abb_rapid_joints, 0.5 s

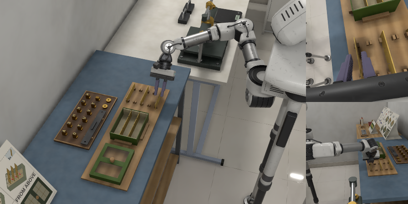R joints 70 104 -97 107 -43 63 -71, 693 0 64, -4 61 -79, 100 8 0, 21. Torso joints 555. Camera 212 1261 1314, 27 -67 -70, -93 -38 0
MoveAbsJ [69.5,104.2,-96.8,107.3,-42.6,62.7,-70.7], vmax, fine, tool0;
g_MoveTo 20.5;
Set_torso [555.2];

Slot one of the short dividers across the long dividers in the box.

MoveAbsJ [68.7,102.8,-98.9,107.1,-44.2,61.6,-71.0], vmax, fine, tool0;
